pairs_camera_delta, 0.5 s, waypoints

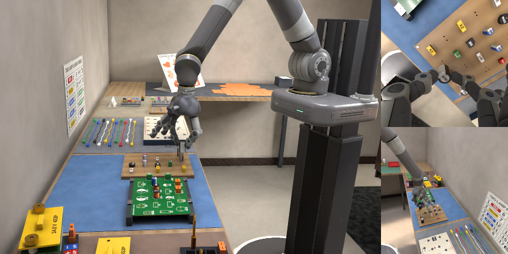R -28 51 1290, -7 95 31, -82 -23 52, 21, tips 0 -23 176, 30 113 166, 0 21 179, -30 109 169. Base. Camera 518, 3 -96 -29

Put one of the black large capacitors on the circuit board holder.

position x=-13 y=+6 z=-28 rotation rx=+0.8 ry=-19.4 rz=-6.2 grip=-15 thumb thumb_x=+0 thumb_y=+5 thumb_z=-2 index index_x=+0 index_y=-8 index_z=+5 middle middle_x=+0 middle_y=-7 middle_z=-2 ring ring_x=+0 ring_y=-4 ring_z=+2 | base forward=+0 left=+0 turn_left=+0.0
